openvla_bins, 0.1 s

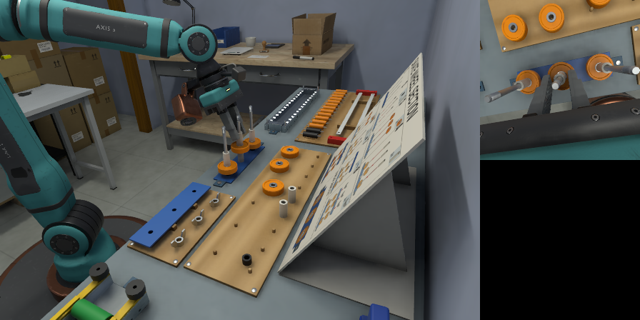R -6 -69 768, 39 87 29, -46 46 -76, 25. Camera 397, -6 -87 -49

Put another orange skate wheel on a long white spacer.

128 125 126 128 128 128 69
